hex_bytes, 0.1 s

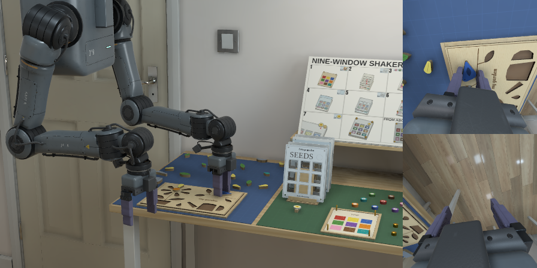R -172 655 1580, 0 100 0, -55 0 -84, 94. L 63 697 1876, 0 100 0, -59 0 -81, 35. Base. Camera 720, 0 26 97, 100 0 0

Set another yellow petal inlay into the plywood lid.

8008008008008008000007F57B17B48037FE82BA1A800800800
